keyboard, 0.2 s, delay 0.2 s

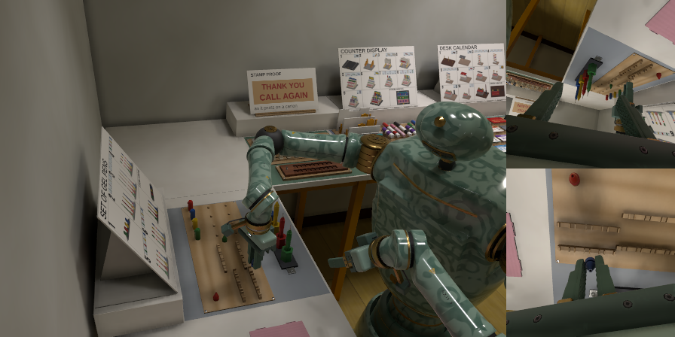R 46 822 842, -1 100 -1, -56 0 83, 15. L 266 704 750, -34 71 62, -88 0 -48, 80. Base. Camera 901, 3 53 85, 100 -5 0

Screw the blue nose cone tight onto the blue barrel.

R> d7 r16 w42 q20 x7
